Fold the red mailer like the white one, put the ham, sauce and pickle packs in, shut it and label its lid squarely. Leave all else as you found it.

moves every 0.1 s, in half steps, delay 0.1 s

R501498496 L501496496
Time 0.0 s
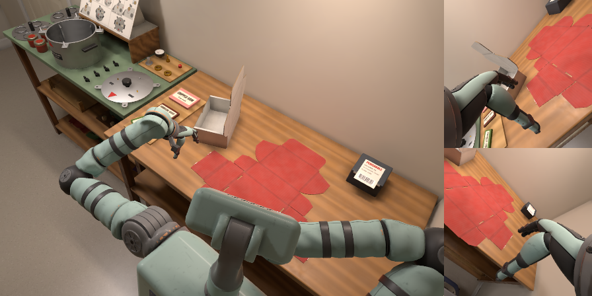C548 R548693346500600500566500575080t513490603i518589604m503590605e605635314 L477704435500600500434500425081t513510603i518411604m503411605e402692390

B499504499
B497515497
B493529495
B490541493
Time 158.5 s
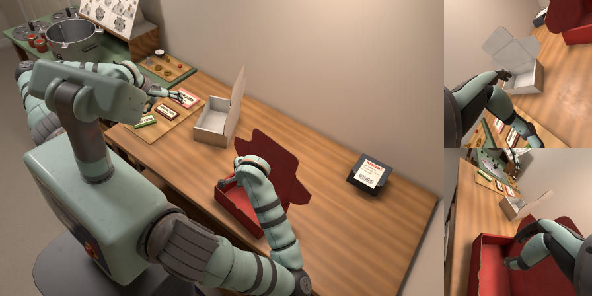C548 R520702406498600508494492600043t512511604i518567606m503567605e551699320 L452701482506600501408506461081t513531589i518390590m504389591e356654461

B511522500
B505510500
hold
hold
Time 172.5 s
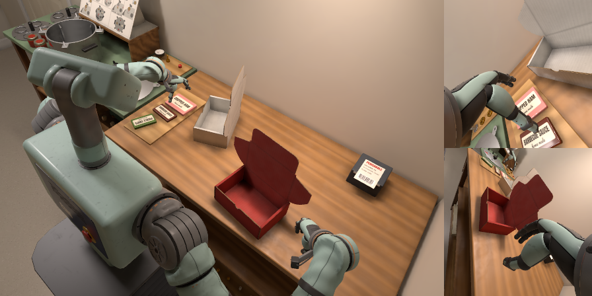C548 R562702352500600509495491599043t512511604i518567606m503567605e523692277 L463716519503600503436504424081t510509603i519403601m504406604e375674479

Lt500499500m500503501
Li500502501
Lt501497500i500503501
Lt501495501i500504502
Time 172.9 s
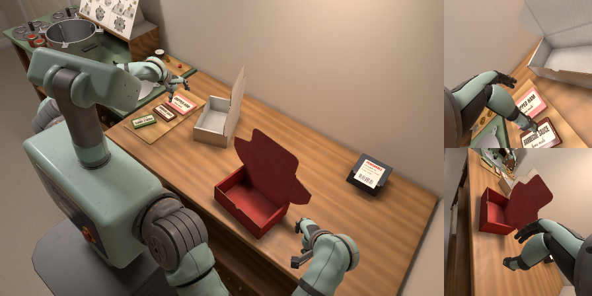C548 R562702352500600509495491599043t512511604i518567606m503567605e523692277 L463716519503600503436504424081t510507604i518406602m504410605e375674479

Lt501493501
Lt501492501i500503501
Lt501493501i500502501
Lt501498501i500503501m500504500
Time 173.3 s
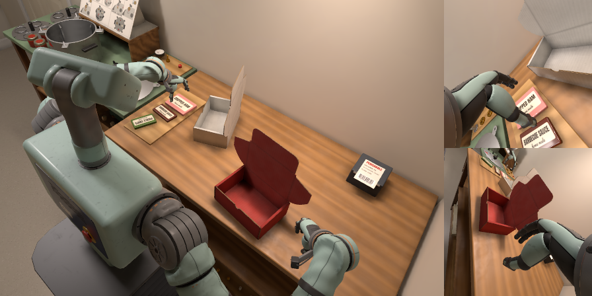C548 R562702352500600509495491599043t512511604i518567606m503567605e523692277 L463716519503600503436504424076t511499605i518411604m504410605e375674479

L496510509t501514497i500497499m500498499
L493526523497502504500t501521494i500491495m500491496
L490544539493504505500t502523491i500486492m500487493
L487558555491504506500t499519489i500485490m500486490
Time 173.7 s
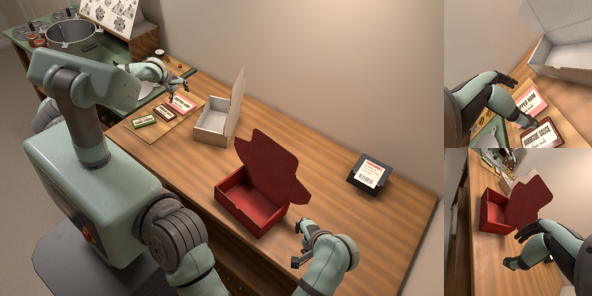C548 R562702352500600509495491599043t512511604i518567606m503567605e523692277 L462720523501600501435502424081t513513602i518407603m504406603e377676479

L489564557493504507500t499515489i500485488m500487490
L490566549495504505500t500509492i500488490m500490492
L493558535
L496542522
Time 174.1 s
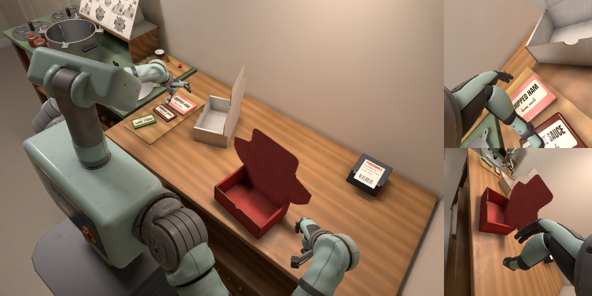C548 R562702352500600509495491600043t512511604i518567606m503567605e523692277 L460735534497600495432494426081t513531590i518391592m504391592e385681479

L498522510
L498506502
hold
hold
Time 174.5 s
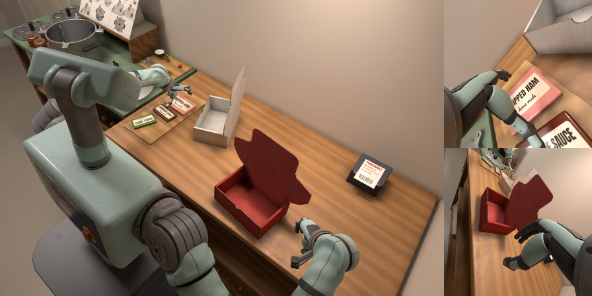C548 R562702352500600509495491599043t512511604i518567606m503567605e523692277 L459740536497600496433495426081t513531589i518390590m504390591e386683479

hold
Lt503497504
Lt503492507
Lt504487510
Lt499492506
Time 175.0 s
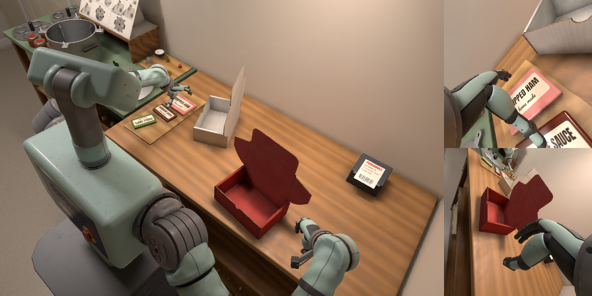C548 R562702352500600509495491599043t512511604i518567606m503567605e523692277 L459740536497600496433495426081t516524596i518390590m504390591e386683479

Lt497490506
Lt495490505
Lt495489504
Lt497491503
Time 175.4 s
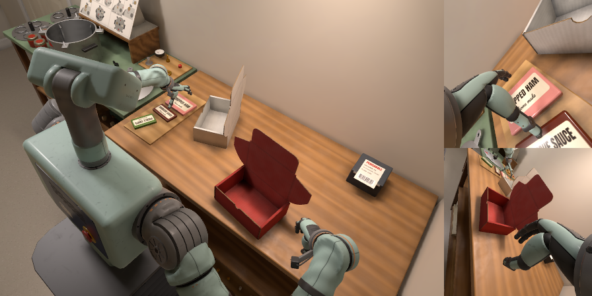C548 R562702352500600509495491599043t512511604i518567606m503567605e523692277 L459740536497600496433495426081t513514602i518390590m504390591e386683479

hold
hold
Lt502499500
Lt502501500
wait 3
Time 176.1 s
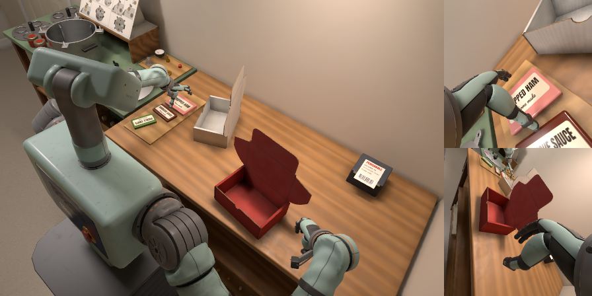C548 R562702352500600509495491599043t512511604i518567606m503567605e523692277 L459740536497600496433495426081t512508604i518390590m504390591e386683479

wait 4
L504504503502500498500
L507512507505500497500
L503520505
L500522502502500498500
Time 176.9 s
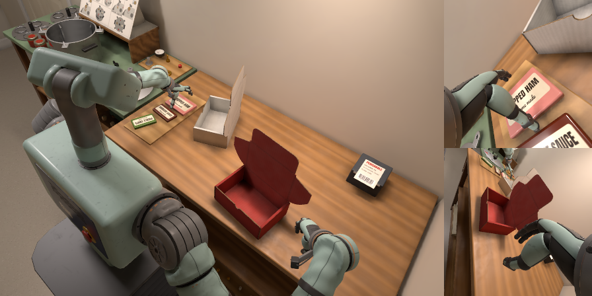C548 R562702352500600509495491599043t512511604i518567606m503567605e523692277 L460742538498600498432497426081t512508604i518390590m504390591e388684478

L500514498
Lt499502499
L496498499t500502499
Lt499502499
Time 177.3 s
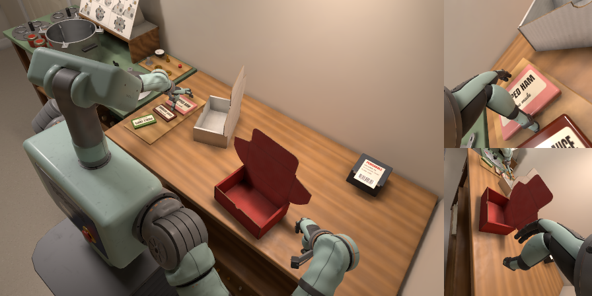C548 R562702352500600509495491599043t512511604i518567606m503567605e523692277 L461745538498600498432498426081t512509604i518390590m504390591e388686477

Lt500502499i502503503m500502503
Lt499497501
Lt499487503i501507504m499506503
Lt500487503i501507504m499507503
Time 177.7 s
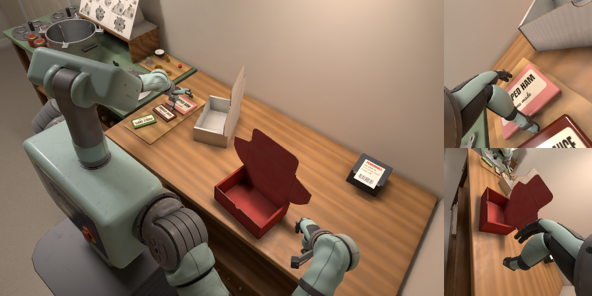C548 R562702352500600509495491599043t512511604i518567606m503567605e523692277 L460745538498600499432498426081t511509603i519392592m504391593e388686477

Lt501489502i500507504m499507503
Lt503493502i500507504m500506503
Lt502496501i500507504m500506503
Lt503497501i500507503m500506503
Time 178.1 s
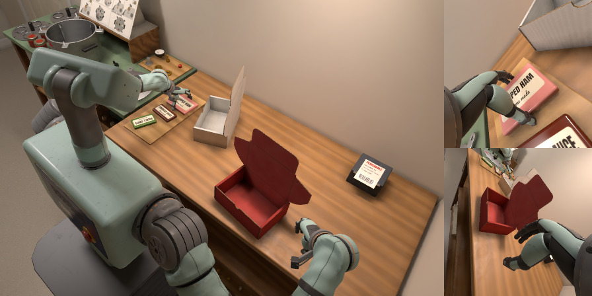C548 R562702352500600509495491599043t512511604i518567606m503567605e523692277 L460745538498600499432498426081t512500606i520398596m503398596e388685477

Lt507496500m501506502
Lt505495501i500504502m501507502
Lt500494501m501508502
Lt492494501i500502501
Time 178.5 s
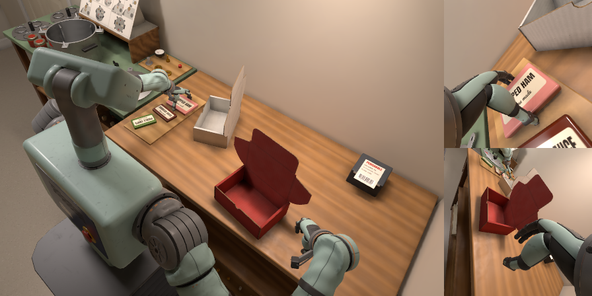C548 R562702352500600509495491599043t512511604i518567606m503567605e523692277 L460745538499600499432498426081t516502605i520401597m503403598e388685477

hold
hold
hold
L498498500
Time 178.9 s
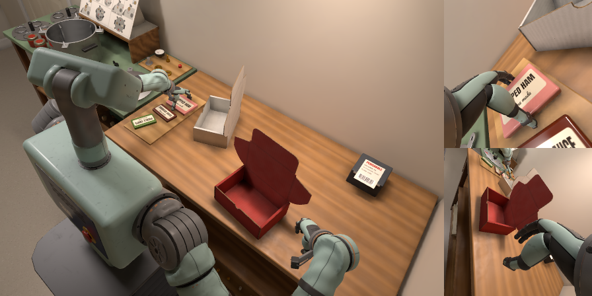C548 R562702352500600509495491599043t512511604i518567606m503567605e523692277 L461745538499600499433498426081t511504605i520402598m503403598e388685477

L498496500
L498492500
L498486500
L498478500
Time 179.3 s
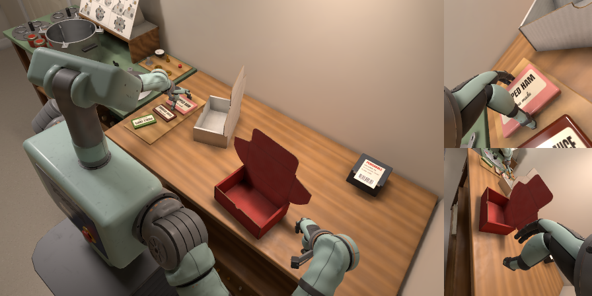C548 R562702352500600509495491599043t512511604i518567606m503567605e523693277 L460744538498600499433498426081t509503605i520402598m503403598e388685478

L498472498i500503501
L499468496i500504502
L497466495i500504502
L496470497t498492501
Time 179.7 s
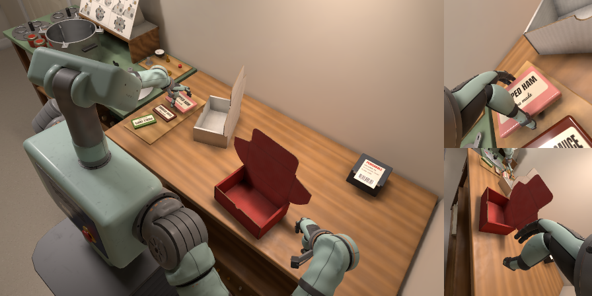C548 R562702352500600509495491599043t512511604i518567606m503567605e523692277 L460739538498600499432498426081t509504605i520403598m504403598e386682479

L498480498
Lt498491501
L498496500
hold
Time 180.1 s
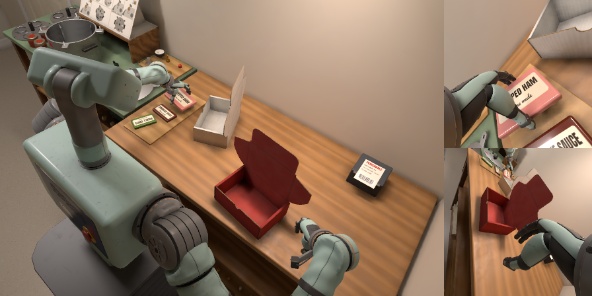C548 R562702352500600509495491599043t512511604i518567606m503567605e523692277 L460736537498600499432498426081t507503605i520403599m504403599e385682479

L498498498t500492501
L500510500498500500500
L502522500498502502500
L502526500497502504500
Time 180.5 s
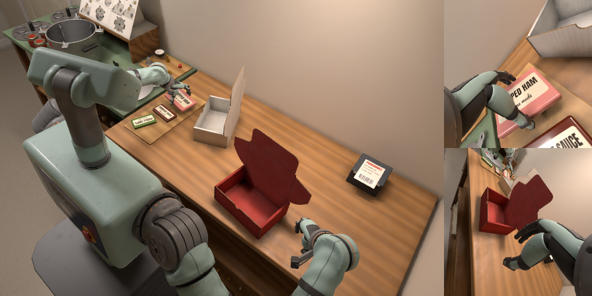C548 R562702352500600509495491599043t512511604i518567606m503567605e523692277 L460738538498600497432497426081t507503604i520403599m504403599e386682479

L502528500497502504500
L500522500t499492501
L500516500500502502500
L498508500
